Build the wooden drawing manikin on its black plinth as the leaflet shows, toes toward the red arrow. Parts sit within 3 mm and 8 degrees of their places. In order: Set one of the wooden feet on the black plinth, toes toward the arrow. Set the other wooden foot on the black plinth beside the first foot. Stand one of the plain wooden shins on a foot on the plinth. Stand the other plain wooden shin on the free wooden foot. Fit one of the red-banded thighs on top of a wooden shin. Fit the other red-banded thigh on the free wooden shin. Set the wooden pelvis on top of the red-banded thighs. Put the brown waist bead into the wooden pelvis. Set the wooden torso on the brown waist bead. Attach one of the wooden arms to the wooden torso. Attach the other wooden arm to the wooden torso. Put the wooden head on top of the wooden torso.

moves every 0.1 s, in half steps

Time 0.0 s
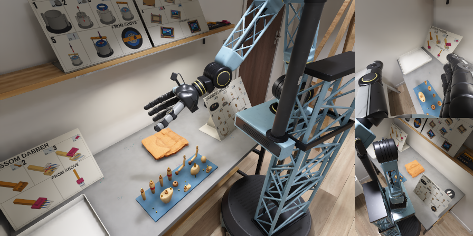C534 R472607405416540464474528592152t500408676i530590678m500590678r470590678e606500465

hold
B496500502
B486500507
B473500514
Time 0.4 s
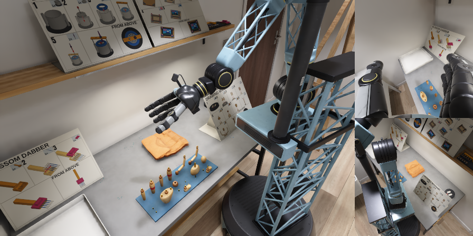C534 R474607400416540462472529592152t500408676i530590678m500590678r470590678e607501463

B460499521
B450499527
R503500497 B442498530
B437498532
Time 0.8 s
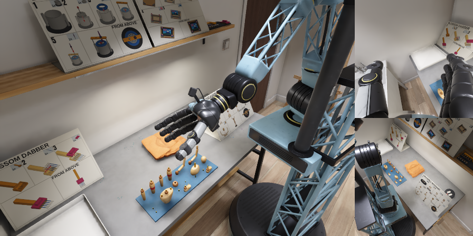C534 R490607367420540456465528589152t500408676i530590678m500590678r470590678e617501444

B436498532
R500498500 B439498530
B444499528
B452499524
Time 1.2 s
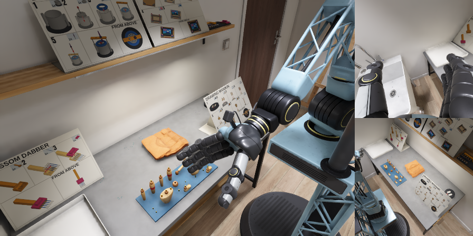C534 R511607334424540450458528586152t500408676i530590678m500590678r470590678e631501420

B463499519
R500500503 B477500512
R497500507
hold
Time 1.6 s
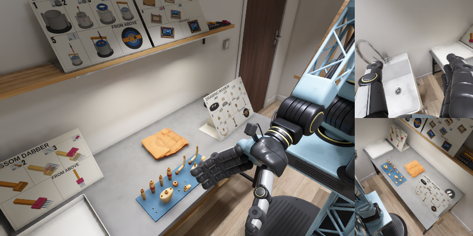C534 R519607323425540447455528585152t500408676i530590678m500590678r470590678e638500410

hold
hold
hold
hold
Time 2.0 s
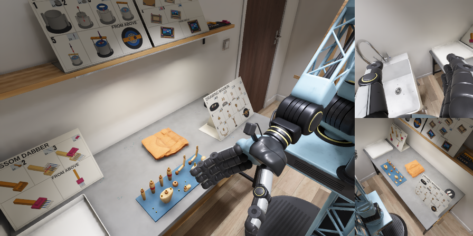C534 R519607323425540447455528585152t500408676i530590678m500590678r470590678e638500411

Ri500501500r500501500
Ri500507497r500507497
Ri500517491r500517491
Ri500523487r500523487
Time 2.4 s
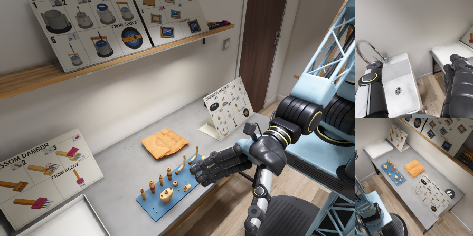C534 R519607323425540447455528585152t500408676i530601673m500590678r470601673e637500411

Ri500522487r500522487
Ri500519487r500519487
Ri500512491r500512491
hold
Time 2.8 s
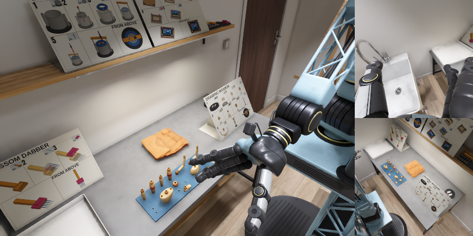C534 R518607323425540447455528585152t500407676i530623659m500590678r470623659e637500411

hold
hold
hold
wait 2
Re496500508
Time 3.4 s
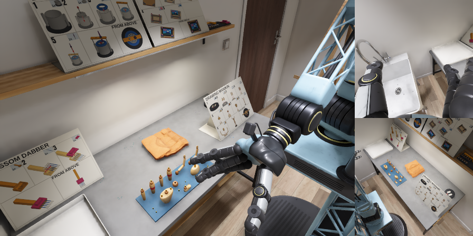C534 R519607323425540447455528585152t500407676i530625657m500590678r470625657e637500411

hold
hold
hold
Re493500507
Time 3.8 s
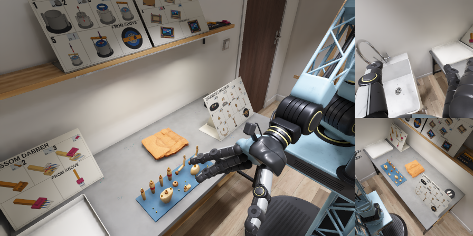C534 R519607323425540447455528585152t500407676i530625657m500590678r470625657e637501412

hold
R500504510502504499500t500503500m500497500
R500514524507510495500t500507500m500493500
R500524542510516493500t500510500m500491500
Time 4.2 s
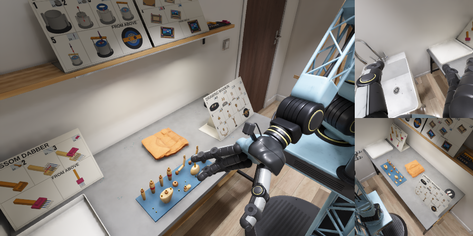C534 R518609327424543452460527588149t500412676i530625657m500585679r470625657e637500413

R497532556510520490500t500510500m500490500
R498534560512522489500t500510499m500490499
R496534561514524488500t500508499m500490499
R498536560512524486500t500507500m500490500
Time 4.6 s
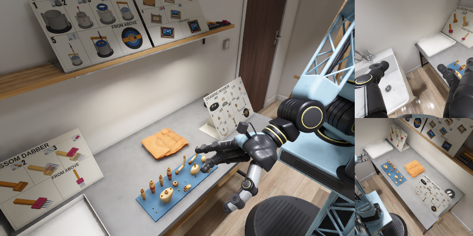C534 R518617340421553468476522595124t500424676i530625657m500571678r470625657e638500412

R496538561511524485500t500506500m500490500
R496538564511526485500t500507500m500489500
R494538565513526484500t500507500m500488500
R495540569512526482500t500508500m500488500
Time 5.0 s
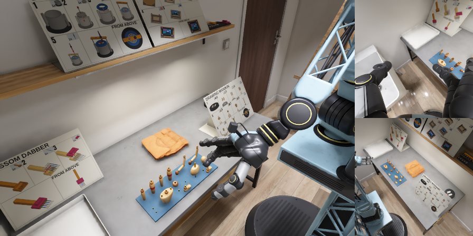C534 R517625353424563487496516599104t500431676i530625657m500558678r470625657e637500411

R494542572512528482500t500508499m500488500
R493544573511530480500t500509500m500489500
R493546573510530479500t500509500m500489500
R492546576508530480500t500509500m500489500
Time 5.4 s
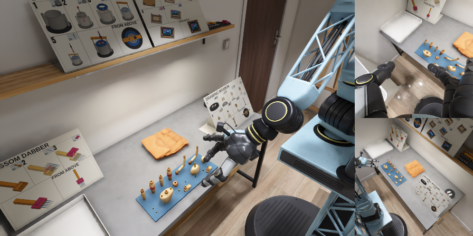C534 R515635369433574506518509598081t500440676i530625657m500545678r470625657e631502410

R495544577508530480500t500509500m500488500
R494544575505528479500t500509500m500488500
R493544573504528478500t500509500m500488500
R493540571503526481500t500511500m500488500
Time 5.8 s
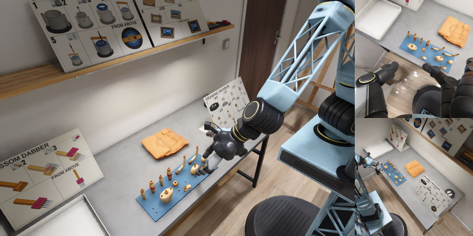C534 R514644386447582521538501592057t500450676i530625657m500531678r470625657e623504410

R495536562502524482500t500512500m500495500
R496528549501520487500t500512500m500496500
R495520535500514490500t500512500m500498500
R498508518t500512500
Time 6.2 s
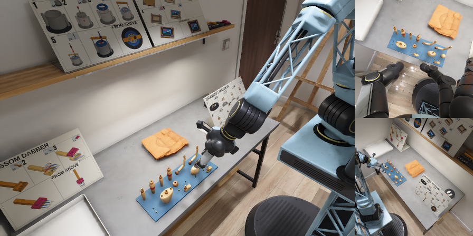C534 R513650395458587527549497587038t500464676i530625657m500525678r470625657e615506411

Rt500505500
R502500499t500507498i500497503m500488496r500497503
Rt500502500i500501500m500499500r500501500
R501504504499498498500t500505500m500499501
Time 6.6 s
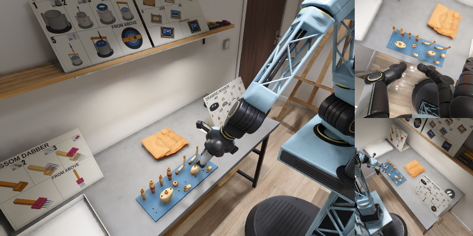C534 R513650395458587527549497587026t500470676i530624657m500520677r470624657e614506411

R505516518499490496500i500501499m500501502r500501499
R510530532498480494500t500505500
R514544544498472490500t500505500
R517550552496470488500t500505500
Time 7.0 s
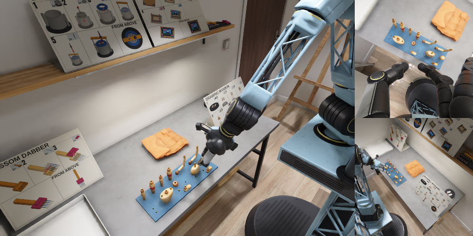C534 R516657402460589520535495594021t500475676i530623658m500520678r470623658e613507414

R516552555496468488500t500504499i500500499m500493498r500500499
R515552553496466488500t500501500i500501499m500499500r500501499
R517552552498468487500t500501500i500503497m500501500r500503497
R515552553498468487500i500503497r500503497
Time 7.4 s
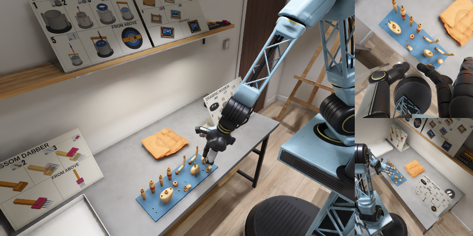C534 R519668413465593509511494599017t500478676i530622660m500518678r470622660e607509423

R516550550501468487500i500504496r500504496
R516550550501468487500i500504496r500504496
R516552550501468487500i500503497r500503497e462526568
R514554551501468487500
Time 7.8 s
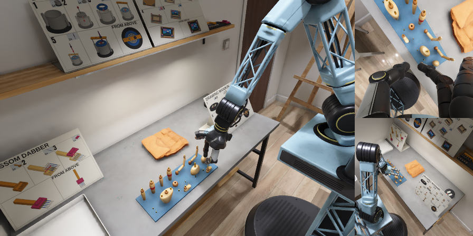C534 R522680424472596503487493599018t500478676i530621661m500519678r470621661e600513436

R514556551504468488500
R514554551505468489500i500503497r500503497
R513554547505468489500
R511552541505472489500i500503497r500503497
